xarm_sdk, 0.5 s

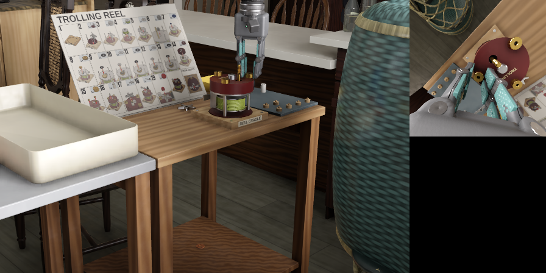R 563 -141 130, 0 0 -100, 92 40 0, 27. Camera -363 1101 473, 62 -71 -33, -75 -66 1
arm.set_servo_cartesian([562.7, -140.6, 129.9, 179.9, 0.0, 113.8])
arm.set_gripper_position(204)

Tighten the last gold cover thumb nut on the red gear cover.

arm.set_servo_cartesian([562.8, -139.9, 129.5, 179.9, 0.0, 153.6])
arm.set_gripper_position(60)
